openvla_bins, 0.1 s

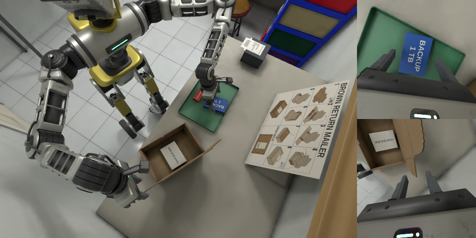R -115 212 551, 32 46 83, 50 66 -56, 44. L 182 -93 883, 37 45 81, -32 88 -34, 100. Base. Camera 1702, 1 -35 -94

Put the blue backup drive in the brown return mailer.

128 128 128 128 128 128 102 128 130 133 128 127 127 223 128 128 128
